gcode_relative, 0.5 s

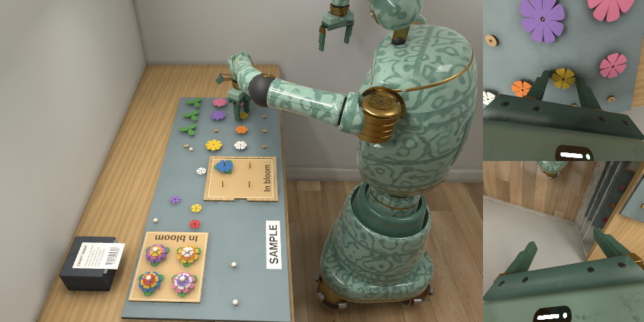R 378 -299 214, 0 -1 -100, 57 82 -1, 110. L 609 40 33, 0 1 -100, -9 -100 -1, 54. Base. Camera 30 1109 924, 35 -64 -68, -89 -46 -2

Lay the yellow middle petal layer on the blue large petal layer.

T2 G91 G1 X0.4 Y0.5 Z-2.0 A0.0 B0.1 C0.3 S40.0
